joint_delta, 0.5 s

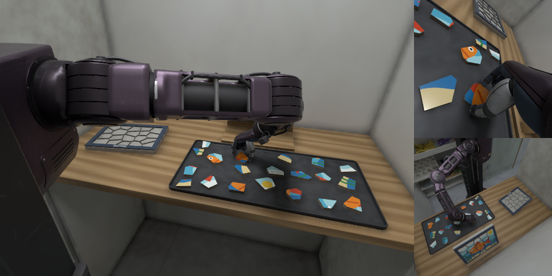R joints 60 84 -92 72 144 -53 -95, 383 -462 839, 1 2 -100, 59 81 3, 26, tips 13 12 105, 13 64 105, 5 36 55, -8 33 50, -18 33 45. Torso joints 669. Base. Camera -299 -332 1307, 87 -1 -50, -1 -100 0

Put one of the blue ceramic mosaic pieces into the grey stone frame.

R545523536608400494617485t501512499i501488498m500501498r500501497l500501498 B500500500
